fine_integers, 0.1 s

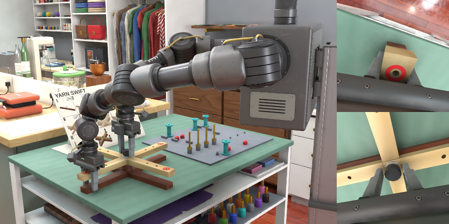R 606 -10 93, 0 0 -100, -96 28 0, 42. L 654 165 18, 0 0 -100, 96 -27 0, 36. Base. Camera -133 1239 600, 40 -88 -24, -91 -41 -1
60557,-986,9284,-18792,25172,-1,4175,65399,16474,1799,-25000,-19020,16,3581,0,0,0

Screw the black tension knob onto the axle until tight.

60630,-962,9284,-24491,19659,8,4175,65381,16482,1793,-24994,-18993,20,2585,0,1,-1
